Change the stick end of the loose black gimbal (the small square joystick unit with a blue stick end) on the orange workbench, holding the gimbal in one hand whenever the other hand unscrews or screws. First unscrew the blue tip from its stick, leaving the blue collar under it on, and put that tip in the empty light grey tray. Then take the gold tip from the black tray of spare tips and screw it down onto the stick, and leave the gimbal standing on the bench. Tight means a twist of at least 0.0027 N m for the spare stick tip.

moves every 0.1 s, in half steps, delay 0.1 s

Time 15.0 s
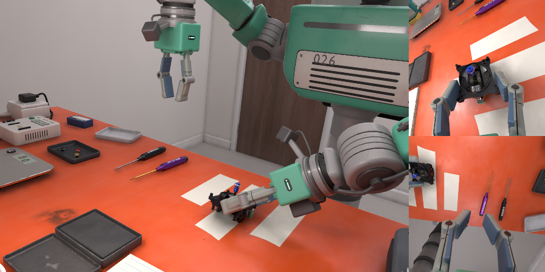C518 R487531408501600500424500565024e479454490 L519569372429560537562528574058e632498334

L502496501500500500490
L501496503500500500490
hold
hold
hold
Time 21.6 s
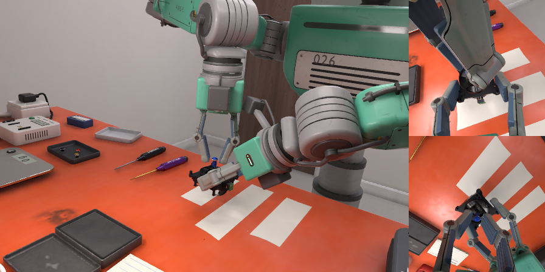C518 R507550379500600500599500488021e480484459 L510560377446564554572502570058e621504338

R502498501500550500500e503504495
R504496502500596500500
R503496503500618500500e507490494
R501496503500622500500
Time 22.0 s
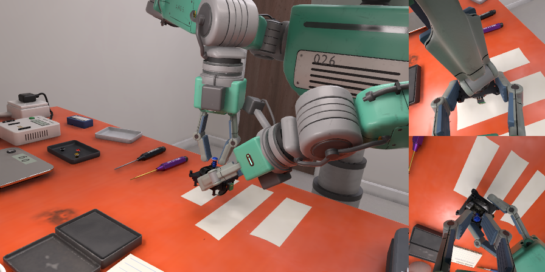C518 R508550379500600500584500446018e481483459 L510560377446565554572502570058e621504338

R502498501500624500500e509486495
R502496501500624500500
R502498501500624500500e510488493
R502496501500624500500
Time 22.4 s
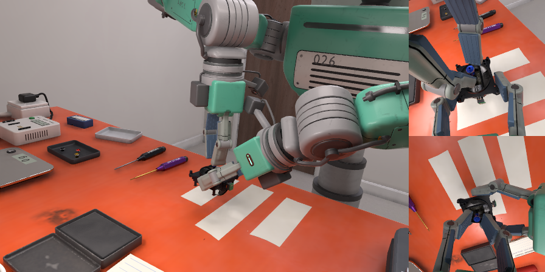C518 R507550379500600500510500401018e482478459 L510560377446564554572502570058e621504338

R501496503500624500500e510488493
R501494503500624500500
R503498503501622498500e512484492
R502498501500622500500e512486492
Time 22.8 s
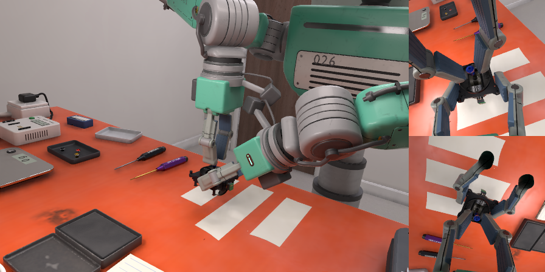C518 R508550379500600500429500430018e485474459 L510560377446564554572502570058e621504338

R502498501500624500500
R502496501500624500500e517480492
R501496503500622500500
R501496503500624500500e519480491
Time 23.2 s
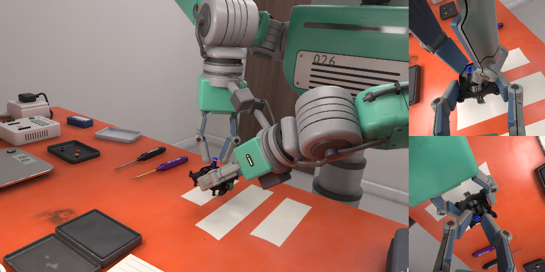C518 R508550379500600500401500511018e488469458 L510560377446564554572502570058e621504338

R504496502500624500500
R502496501501622498500e522480490
R502496501500624500500
R501498503500624500500e525480489
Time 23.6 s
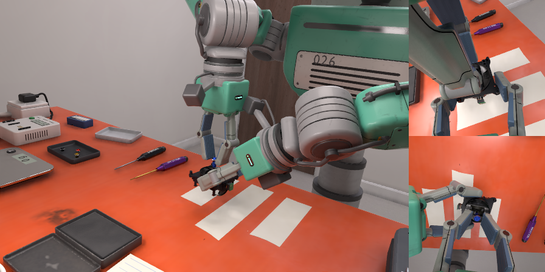C518 R508550379501600500447500585018e493462456 L510560377446564554572502570058e621504338

R503496503500622500500
R501496503500614500500e526482488
R502496501500574500500
hold
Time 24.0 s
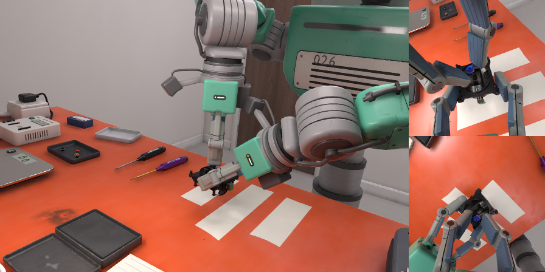C518 R508550379500600500527500596018e498457455 L510560377446564554572502570058e621504338

R501498503500504500500
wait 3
R501498503500500500491
hold
hold
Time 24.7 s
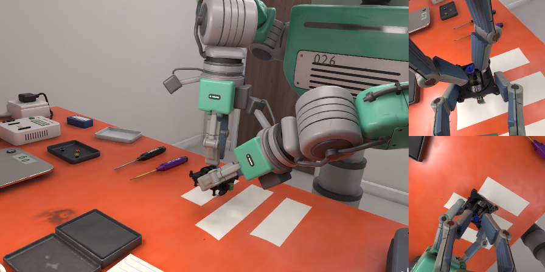C518 R508550379500600500532500595018e499457455 L510560377446564554572502570058e621504338

hold
hold
hold
R501496503500492500500
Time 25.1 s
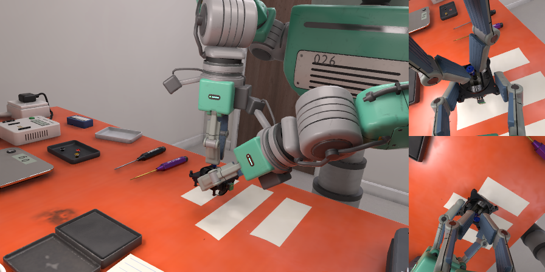C518 R508550379500600500532500595011e499457455 L510560377446564554572502570058e621504338

R502498501500450500497
R502498501498406499500e472530503
R501498503498382499500
R500496504499376502500e467538505
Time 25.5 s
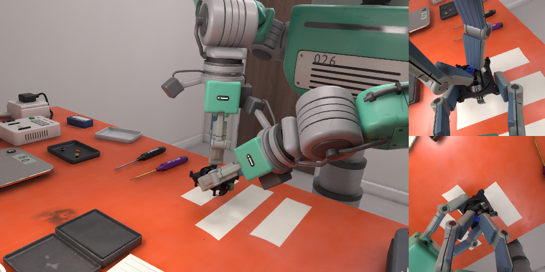C518 R508550379501600500476500597011e494461456 L510560377446565554572502570058e621504338

R501496503499378502500
R502498501500378500500e473542501
R502498501500378500500
R501498503500376500500
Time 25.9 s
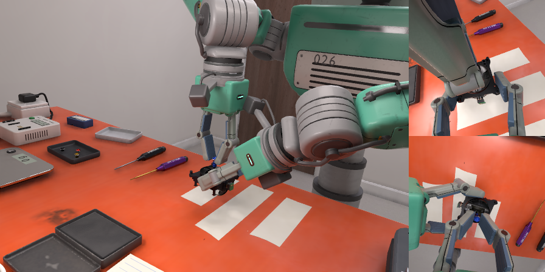C518 R508551379500600500410500543011e489468457 L510560377446565554572502570058e621504338

R501496503500376500500e482532501
R501496503499376502500
R501498503499378502500e485532500
R501498503500378500500
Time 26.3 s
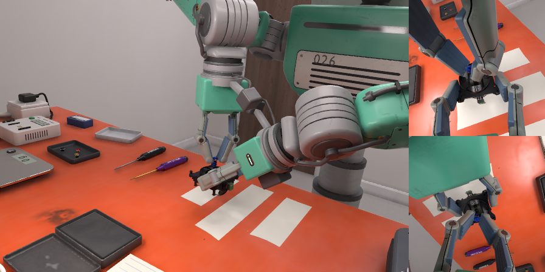C518 R508550379500600499410500456011e485473458 L510560377446564554572502570058e621504338

R501498503500376500500e486536498
R502496501500376500500
R501498503499376502500e490528498
R501496503499376502500
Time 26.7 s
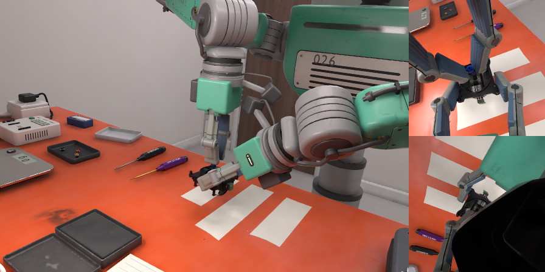C518 R507550379500600500478500402011e483478459 L510560377446565554572502570058e621504338

R501498503500376500500e493528497
R502498501500378500500
R502498501500378500500e495526496
R503496503499376502500
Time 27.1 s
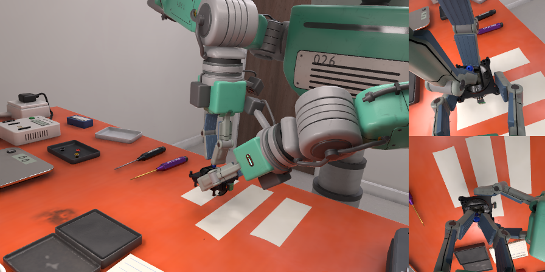C518 R507550379500600500562500422011e481482459 L510560377446565554572502570058e621504338

R503496503500376500500e496520498
R502496501500386500507
R502498501500426500500
hold
